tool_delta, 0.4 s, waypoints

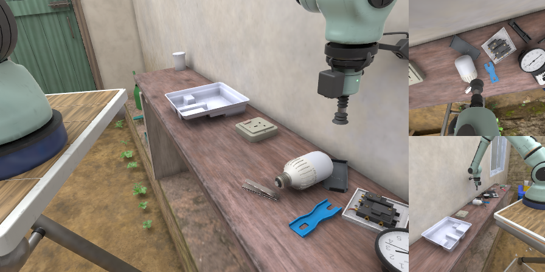R 208 216 414, 2 100 0, 38 0 -93, 40. Camera 1173, -4 47 88, 100 9 0

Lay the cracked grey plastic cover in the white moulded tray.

R551457582500502480500
